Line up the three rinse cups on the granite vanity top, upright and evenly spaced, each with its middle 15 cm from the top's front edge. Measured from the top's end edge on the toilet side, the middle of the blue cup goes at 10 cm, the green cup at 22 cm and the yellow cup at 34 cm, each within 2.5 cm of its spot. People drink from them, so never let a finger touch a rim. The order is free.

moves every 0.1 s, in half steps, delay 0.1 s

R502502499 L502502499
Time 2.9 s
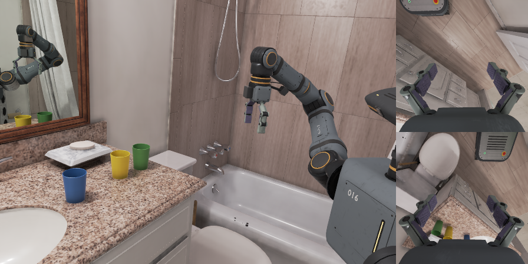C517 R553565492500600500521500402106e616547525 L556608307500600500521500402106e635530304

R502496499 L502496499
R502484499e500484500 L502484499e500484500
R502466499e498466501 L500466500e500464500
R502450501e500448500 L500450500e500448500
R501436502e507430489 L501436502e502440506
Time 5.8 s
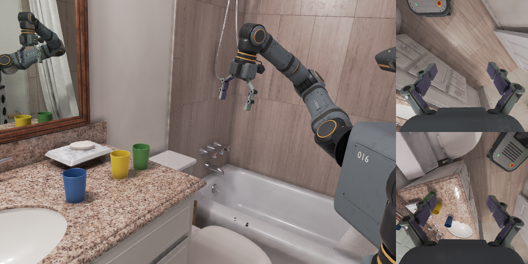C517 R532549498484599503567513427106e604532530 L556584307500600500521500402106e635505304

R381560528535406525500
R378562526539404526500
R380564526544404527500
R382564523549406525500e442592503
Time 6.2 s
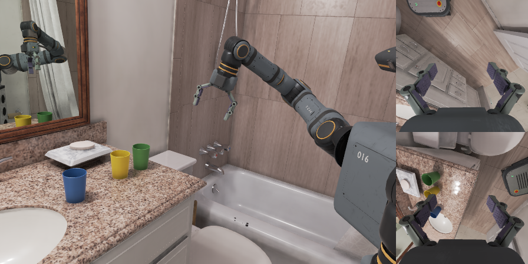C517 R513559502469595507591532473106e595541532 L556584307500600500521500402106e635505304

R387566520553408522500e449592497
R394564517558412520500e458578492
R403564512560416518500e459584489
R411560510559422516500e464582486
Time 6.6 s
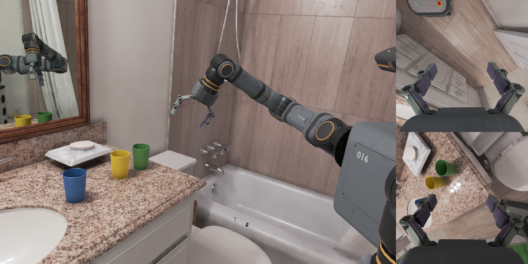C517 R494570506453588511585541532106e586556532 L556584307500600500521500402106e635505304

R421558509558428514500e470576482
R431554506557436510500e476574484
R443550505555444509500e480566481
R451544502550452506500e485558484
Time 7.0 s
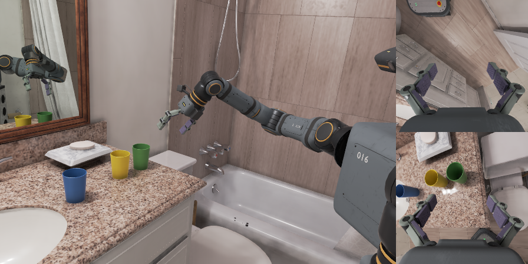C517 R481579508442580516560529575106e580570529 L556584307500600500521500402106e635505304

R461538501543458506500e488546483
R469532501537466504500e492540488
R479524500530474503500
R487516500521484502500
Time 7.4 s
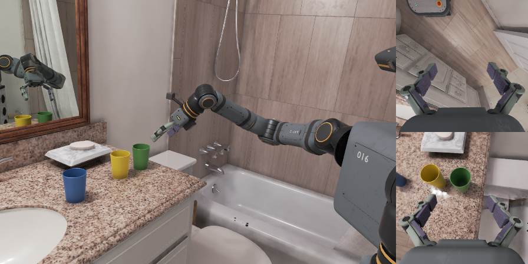C517 R473586508435573520538508592106e578578526 L556584307500600500521500402106e634505304

R494508500
R498504499504496501500
hold
hold
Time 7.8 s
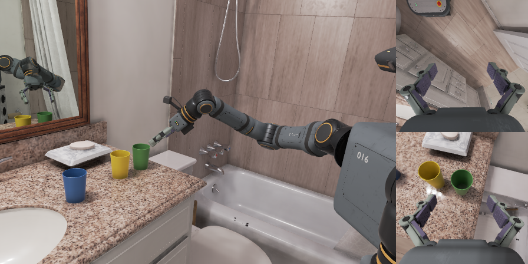C517 R471588508433571522531500595106e577582525 L556584307500600500521500402106e635505304

R502500501
hold
R501504502500500500474
R492520502
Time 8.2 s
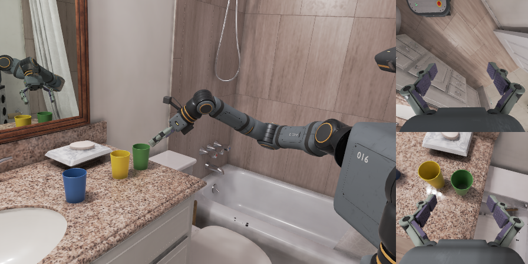C517 R471588508433571522530500595106e577581525 L556584307500600500521500402106e635505304

R481538506
R467560510
R458574515
R455576516
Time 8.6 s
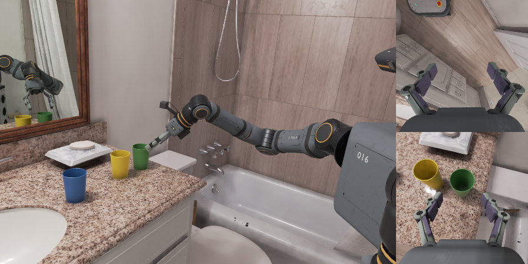C517 R467594509433571521530500595080e576586522 L556584307500600500521500402106e635505304

R457568515
R460556512
R466544510
R475532508
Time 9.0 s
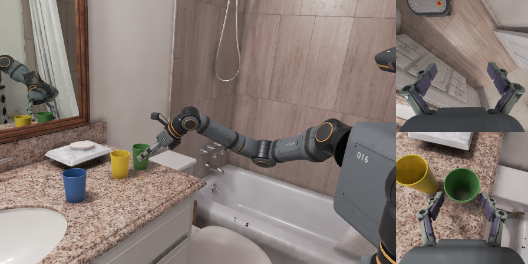C517 R460605512433571521530500595080e572596515 L556584307500600500521500402106e635505304

R483522505501500502494
R490512503
R495508504
hold
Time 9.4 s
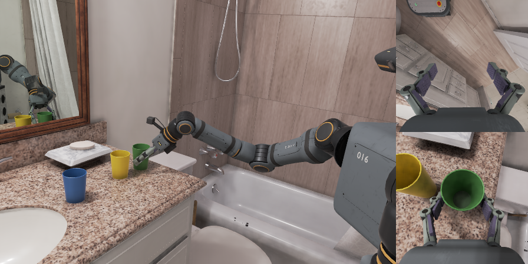C517 R457609513433571521530500595074e570599511 L556584307500600500521500402106e635505304

hold
R502500499
R502500499500500500479
hold
hold
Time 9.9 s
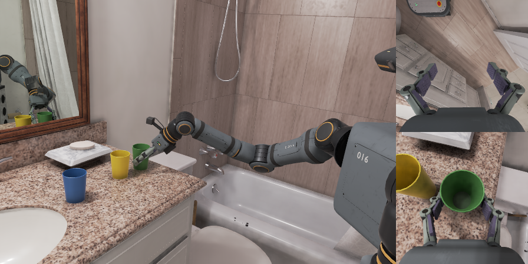C517 R457609513433571521530500595074e569599511 L556584307500600500521500402106e635505304

hold
hold
hold
R502496499
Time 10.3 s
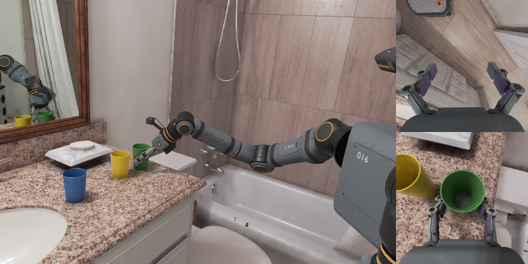C517 R457609513433571521530500595057e569599511 L556584307500600500521500402106e635505304

R502482499
R504466499
R508456498
R511454495
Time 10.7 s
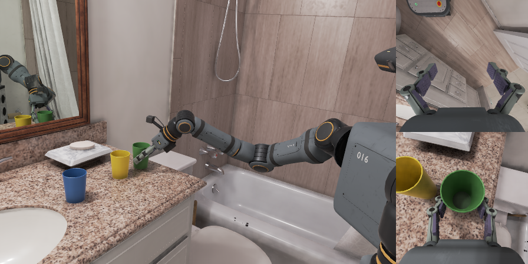C517 R457607513433571521530500595057e569599511 L556584307500600500521500402106e635505304

R509468495
hold
hold
hold
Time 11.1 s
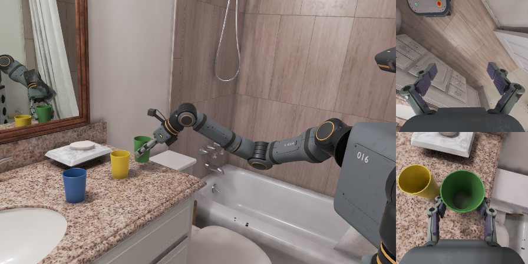C517 R458601512433571521530500595057e568597512 L556584307500600500521500402106e635505304

hold
hold
hold
R504500499
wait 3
R504500499
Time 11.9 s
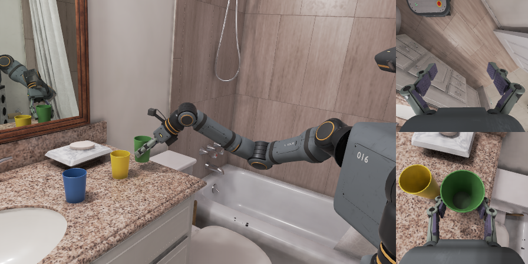C517 R458601512433571521530500595057e568597512 L556584307500600500521500402106e635505304

R516496489500498500500
R529492472500496500500
R537490441500492500500
R537494409500488500500
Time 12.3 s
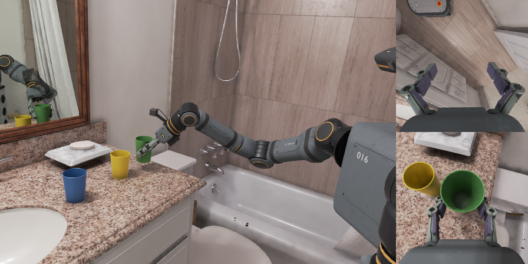C517 R460600510432571521529500596057e569596513 L556584307500600500521500402106e635505304

R527498383500484500500
R518502371500482500500
R504500374498482501500
R493502385498484501500
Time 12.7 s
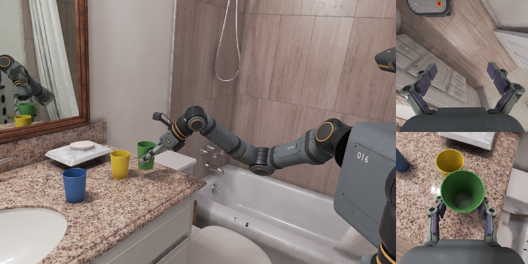C517 R465600491431571515521499598057e569602509 L556584307500600500521500402106e634505304

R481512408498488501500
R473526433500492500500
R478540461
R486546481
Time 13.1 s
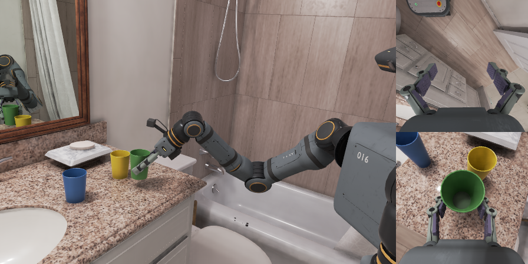C517 R461602477430571510514500599057e563610493 L556584307500600500521500402106e635505304

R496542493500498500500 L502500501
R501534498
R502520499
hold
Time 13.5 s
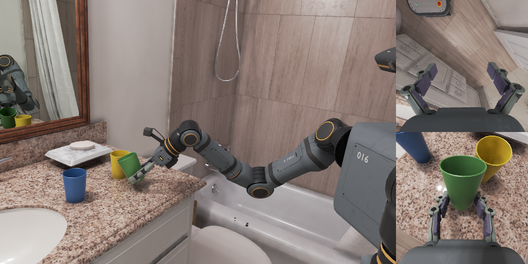C517 R460609475430571510514500599053e564613489 L556583307500600500521500402106e635505304

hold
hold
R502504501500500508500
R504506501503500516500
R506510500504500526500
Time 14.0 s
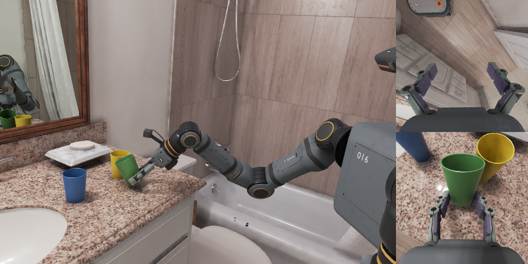C517 R460609475430570510513500599053e565614489 L556584307500600500521500402106e635505304

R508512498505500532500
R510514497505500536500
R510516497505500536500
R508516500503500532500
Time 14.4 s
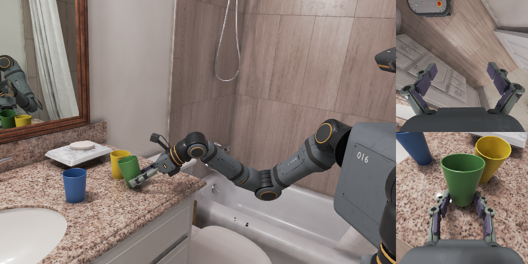C517 R461611475419558511514500599053e573618493 L556583307500600500521500402106e635505304

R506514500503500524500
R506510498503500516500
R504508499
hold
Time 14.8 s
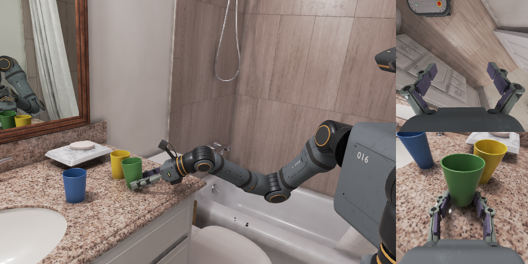C517 R462613475412545512514500599053e581621495 L556584307500600500521500402106e634505304

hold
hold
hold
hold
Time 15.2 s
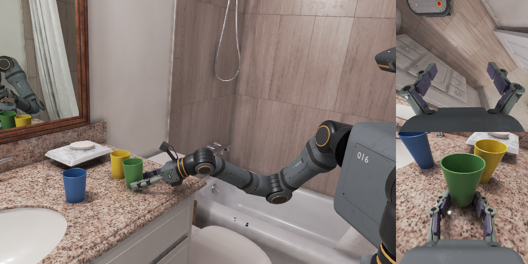C517 R462614475411544513514500599053e582621495 L556584307500600500521500402106e634505304

R502502501500500500527
hold
hold
hold
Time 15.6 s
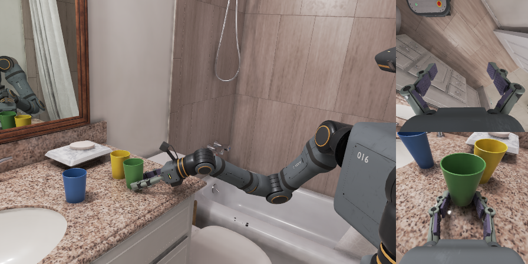C517 R462614475411544513514500599056e582621495 L556584307500600500521500402106e634505304

hold
hold
R508492500
R522480497
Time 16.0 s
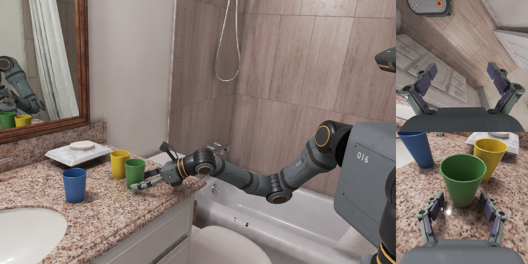C517 R462614475411544513514500599080e582621495 L556584307500600500521500402106e634505304

R540460494
R560442492
R563422487499500498500
R553406482499502496500
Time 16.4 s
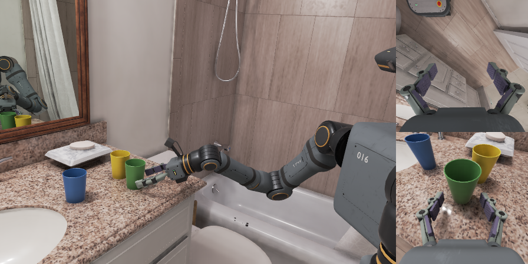C517 R467609474411544513514500599080e584619499 L556584307500600500521500402106e635505304

R515404479498504492500
R468412476498506488500
R424426475497508484500
R397436470497508482500
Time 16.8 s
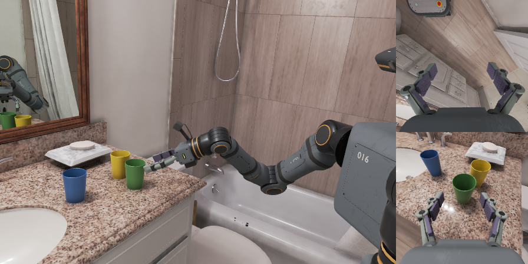C517 R471594471413546514516500599080e576616498 L557583307500600500521500402106e634505304

R388444463497508482500
R390452454497508482500
R400470438497510482500
R409492419494512481500
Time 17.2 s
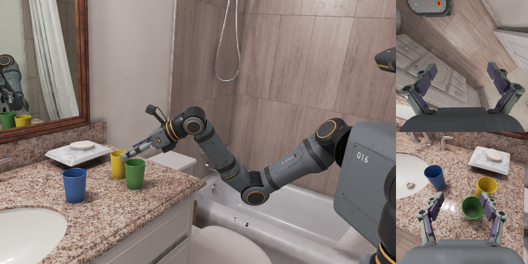C517 R454585467419556517521500598080e554611472 L556584307500600500521500402106e634505304

R424512406494512479500
R435524403494512481500
R451526413497510484500
R465524431497506489500
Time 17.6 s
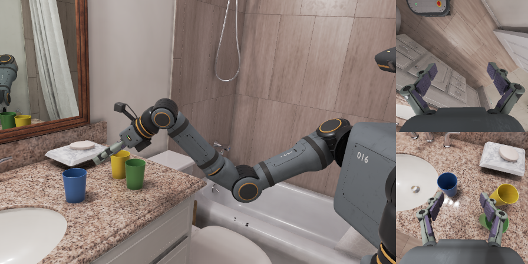C517 R440585453428566520527500596080e544597453 L556584307500600500521500402106e635505304

R480516454498504492500
R491510476
hold
hold
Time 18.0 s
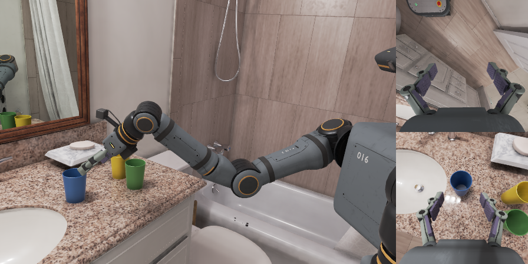C517 R435588444433571522531500595080e541590446 L556584307500600500521500402106e635505304

hold
hold
R494516502
R485532507
R474554512
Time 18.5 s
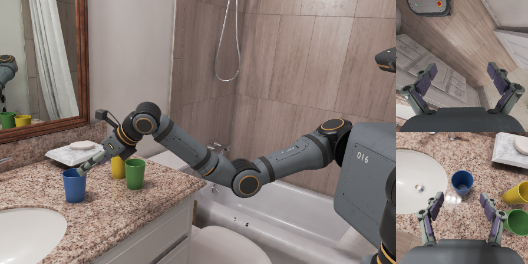C517 R434588444432570522530500595080e541590446 L556584307500600500521500402106e635505304

R467568514
R461572516
R459570517
R462556513
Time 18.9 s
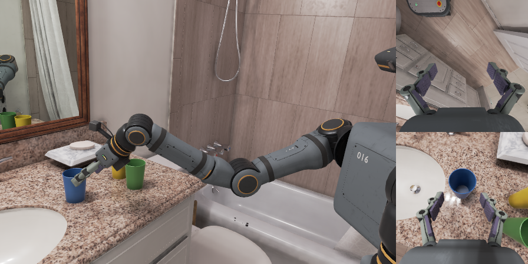C517 R429598445433571522531500595080e541590448 L556584307500600500521500402106e635505304

R468546512
R474532510
R480524508
R487516506
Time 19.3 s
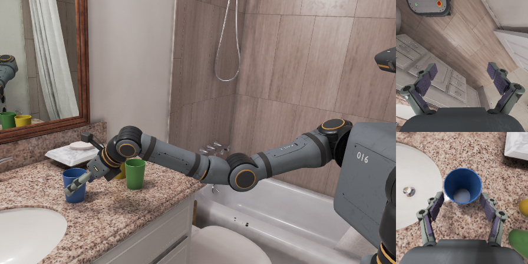C517 R423607447433571522531500595080e539586449 L556584307500600500521500402106e635505304

R493510504500500500493
R497506503
R497504503
hold
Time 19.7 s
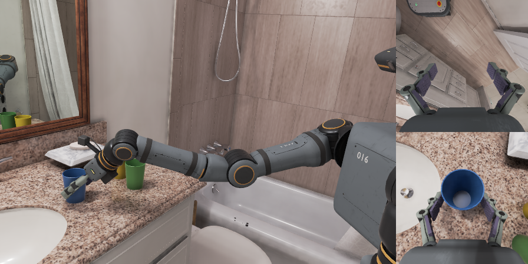C517 R421609448433571522531500595080e538584449 L556584307500600500521500402106e635505304

hold
hold
R502500501500500500479
hold
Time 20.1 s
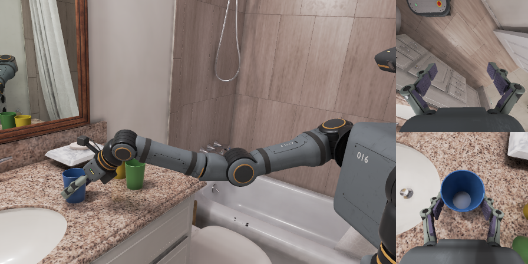C517 R421609448433571522531500595073e538583449 L556584307500600500521500402106e635505304

hold
hold
R502498499
R502488499
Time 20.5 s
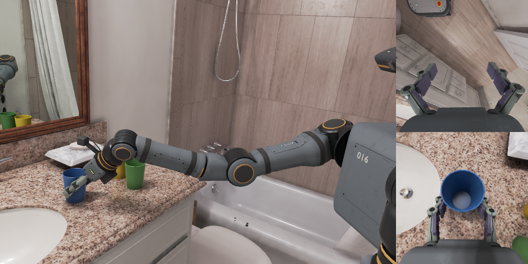C517 R421609448433571522531499595057e538583449 L556584307500600500521500402106e635505304

R502476499
R502460501
R502450501
R502448501
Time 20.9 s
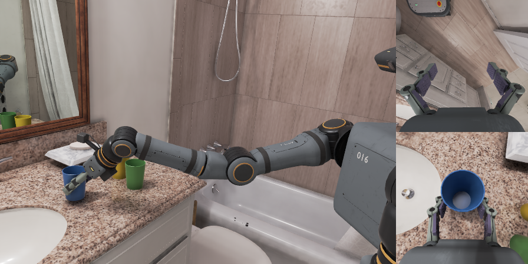C517 R421606448433571522531499595057e537582449 L556584307500600500521500402106e635505304

R502454501
R502470501
hold
hold
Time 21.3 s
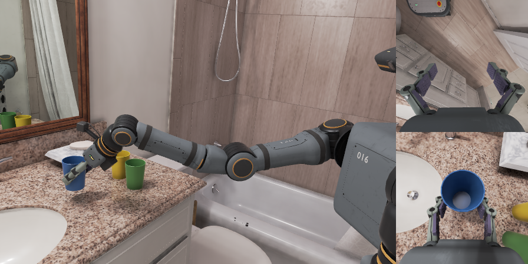C517 R421598448433571522531500595057e537579449 L556584307500600500521500402106e635505304

hold
hold
R502480501
R502456501
R511424507
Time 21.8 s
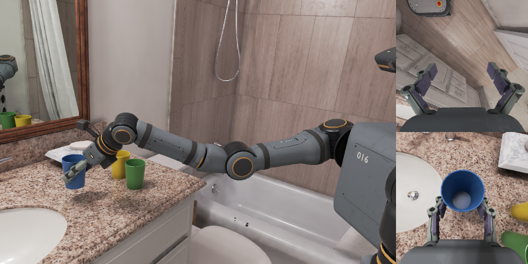C517 R421597448433571522531499595057e536578449 L556584307500600500521500402106e635505304

R520406517
R538416535498504501500
R557440552500506500500
R575472567500508500500
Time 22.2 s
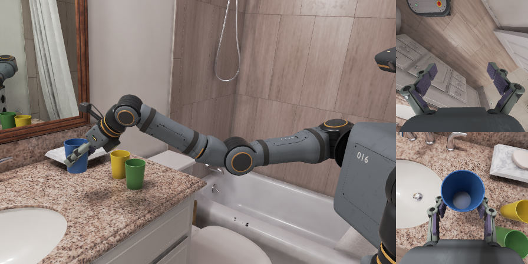C517 R423584450433571522531500595057e536575450 L556584307500600500521500402106e635505304

R587490580500508500500
R596500590499508498500
R604502596501510498500
R608502601501510498500
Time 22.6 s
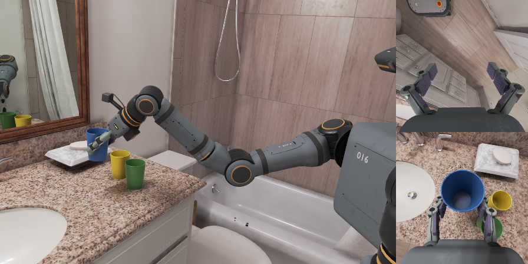C517 R436580462433570524534501594057e539588457 L556584307500600500521500402106e635505304

R610504601501512498500
R610504603499512498500
R610504603499512498500
R610504603499510498500
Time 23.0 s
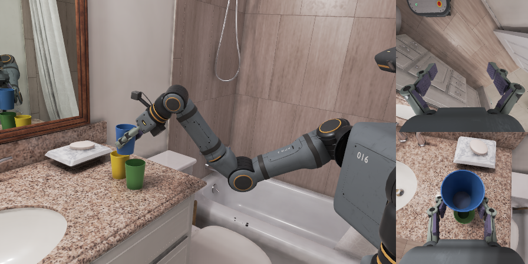C517 R453580478434570528540500592057e545599472 L556584307500600500521500402106e635505304

R607508599501510498500
R595530586501508496500
R577556569499506496500
R553582543499504496500
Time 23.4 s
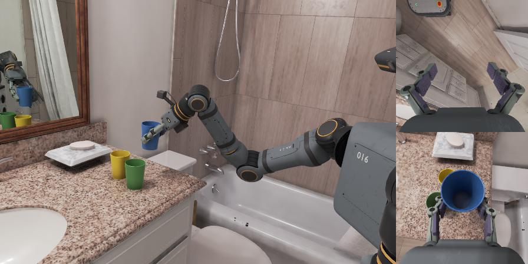C517 R470581494436570532545500589057e558601498 L556583307500600500521500402106e635505304

R530598522
R513600509
R505592503
R504576501
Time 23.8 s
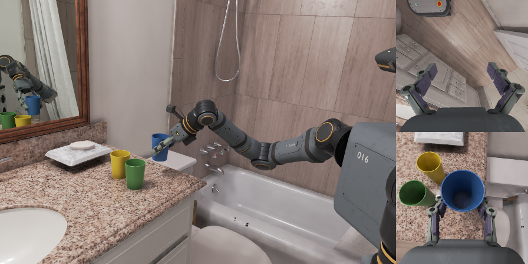C517 R476595500437570533547500588057e572598514 L556583307500600500521500402106e635505304

R504562501
R504546501
R502534499
R502522499
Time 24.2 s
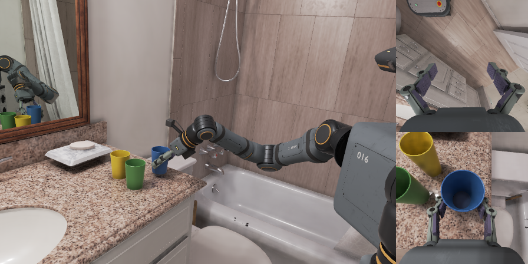C517 R476606500437571533547500589057e577600515 L556584308500600500521500402106e634505304

hold
hold
hold
R502502499500500500523
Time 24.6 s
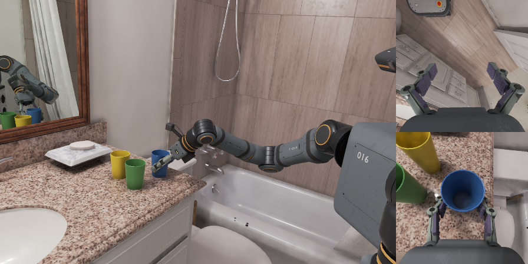C517 R476609500437571533546500589057e578601515 L556584307500600500521500402106e634505304

hold
hold
hold
hold
